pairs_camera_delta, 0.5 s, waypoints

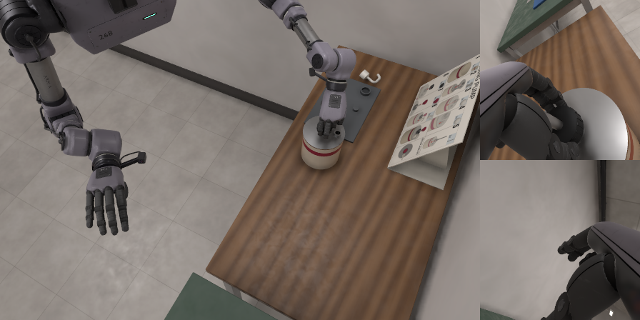R -252 140 847, 20 98 -7, 19 -11 -97, 96, tips 15 -12 123, 26 105 124, 5 106 125, -16 106 122, -40 102 103. L 278 -110 1306, 8 52 85, 23 -84 50, 42, tips 15 -18 124, 23 -74 125, 5 -75 125, -12 -42 56, -28 -39 51. Base. Camera 1240, -7 -52 -85

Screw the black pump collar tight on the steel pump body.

R: position x=-1 y=+0 z=+0 rotation rx=+0.1 ry=+0.1 rz=+0.0 | L: position x=+2 y=+0 z=+2 rotation rx=+4.3 ry=+30.3 rz=+49.4 grip=-14 thumb thumb_x=+1 thumb_y=-19 thumb_z=-4 index index_x=-1 index_y=+9 index_z=-2 middle middle_x=+0 middle_y=+11 middle_z=-3 ring ring_x=+0 ring_y=+0 ring_z=+0 little little_x=+0 little_y=+0 little_z=+0 | base forward=+0 left=+0 turn_left=+0.0
